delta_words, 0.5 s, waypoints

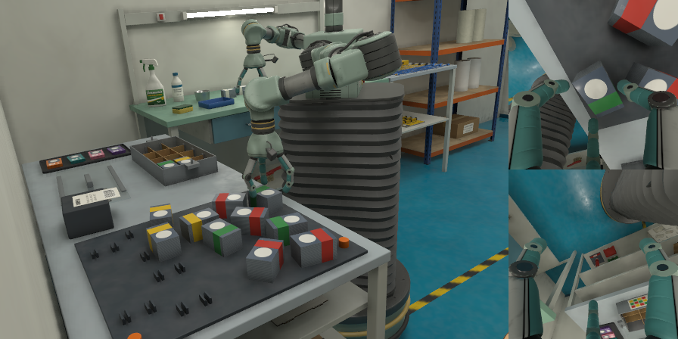R -12 278 1797, 0 100 0, -40 0 -92, 142, tips 0 -82 147, 71 41 147, -71 41 147. L 4 411 1002, 1 100 0, -77 1 -64, 81, tips 0 49 147, 42 -24 147, -42 -24 147. Base. Camera 478, -3 34 94, 100 8 0

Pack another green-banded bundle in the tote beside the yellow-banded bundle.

R right 0 L down 16 close 32t500491500i489507500m511507500 B500500500
